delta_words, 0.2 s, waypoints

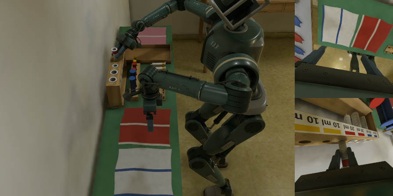R -215 999 1383, -62 50 -61, 70 -1 -72, 21. L -23 893 817, 0 100 0, 3 0 100, 110. Base. Camera 1195, -3 69 72, 100 4 0

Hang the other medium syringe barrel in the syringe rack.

R down 4 tipaway 0 close 5 L down 1 B500499500
